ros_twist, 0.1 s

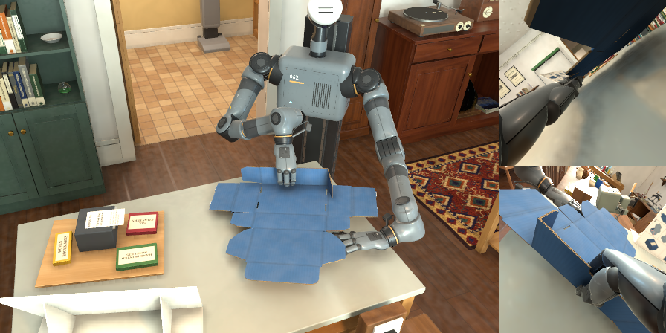R 524 46 874, -17 4 -99, 93 32 -15, 0, tips 17 41 122, 24 55 124, 6 53 124, -13 51 120. L 731 290 786, 31 -44 -84, -48 70 -54, 27, tips 58 -103 74, 33 -142 97, 6 -150 105, -22 -141 101. Base. Camera 1755 355 1829, -76 -28 -58, -36 93 1

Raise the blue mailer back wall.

right_twist: {linear: {x: -0.016, y: 0.011, z: -0.135}, angular: {x: -0.16, y: -0.23, z: -0.02}}
right_gripper: {position: 0.000}
right_thumb: {thumb_x: 0.000, thumb_y: 0.000, thumb_z: 0.000}
right_index: {index_x: 0.000, index_y: 0.000, index_z: 0.000}
right_middle: {middle_x: 0.000, middle_y: 0.000, middle_z: 0.000}
right_ring: {ring_x: 0.000, ring_y: 0.000, ring_z: 0.000}
left_twist: {linear: {x: -0.077, y: -0.072, z: 0.048}, angular: {x: 0.11, y: 0.04, z: -0.09}}
left_gripper: {position: 0.027}
left_thumb: {thumb_x: 0.000, thumb_y: 0.000, thumb_z: 0.000}
left_index: {index_x: 0.000, index_y: 0.000, index_z: 0.000}
left_middle: {middle_x: 0.000, middle_y: 0.000, middle_z: 0.000}
left_ring: {ring_x: 0.000, ring_y: 0.000, ring_z: 0.000}
cmd_vel: {linear: {x: 0.000, y: 0.000}, angular: {z: 0.00}}
